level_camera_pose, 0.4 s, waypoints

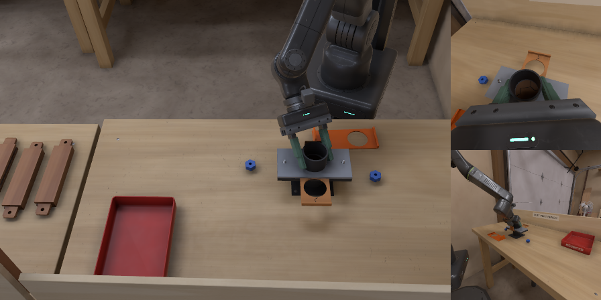R 156 886 681, 25 65 -72, -95 0 -33, 57. Base. Camera 972, -5 78 63, 100 6 0
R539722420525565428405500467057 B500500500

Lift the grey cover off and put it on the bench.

R538713420524565427405500469047
